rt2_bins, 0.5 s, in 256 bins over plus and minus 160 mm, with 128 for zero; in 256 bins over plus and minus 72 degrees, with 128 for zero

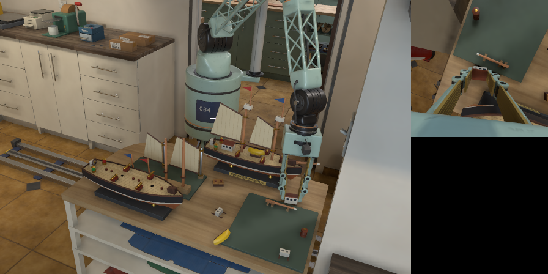R 733 391 840, 12 0 -99, 0 -100 0, 45. Base. Camera 1814 217 1635, -87 -12 -49, -16 99 4

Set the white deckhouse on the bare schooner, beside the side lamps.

0 120 128 156 128 128 128 203 128 128 128
